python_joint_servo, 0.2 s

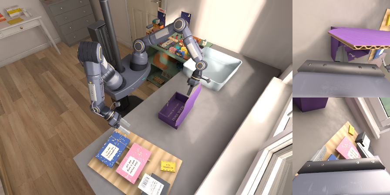R joints 7 26 -52 130 -75 -55 -26, 408 -383 156, 79 16 -60, 57 -55 61, 100. L joints 13 53 18 77 -5 51 0, 569 116 112, 0 -50 -86, 0 -86 50, 0. Torso joints 515. Base. Camera 773 -610 953, -41 47 -78, 79 61 -5
right.servo_j([0.124, 0.455, -0.900, 2.265, -1.314, -0.963, -0.459])
right.gripper.move(0.100)
left.servo_j([0.234, 0.933, 0.309, 1.349, -0.088, 0.894, 0.005])
left.gripper.move(0.000)
torso.move(0.515)
base.move(0.000, 0.000, 0.000)

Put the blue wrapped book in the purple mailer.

right.servo_j([0.376, 0.529, -0.924, 2.220, -1.383, -1.254, -0.784])
